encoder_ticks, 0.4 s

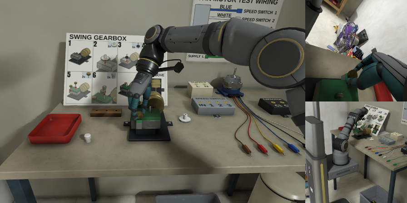R joints -23 40 16 58 25 95 -108, 395 319 939, 0 0 -100, -81 59 0, 10, tips 14 24 105, 12 55 105, 6 38 53. Torso joints 428. Base. Camera -33 319 1179, 90 -8 -42, -7 -100 4
1788,2502,2234,2704,2330,3129,822,10,14,24,105,12,55,105,6,38,53,428,0,0,2048

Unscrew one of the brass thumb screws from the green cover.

1810,2416,2218,2836,2379,2999,918,11,14,23,105,12,56,105,6,38,53,428,0,0,2048
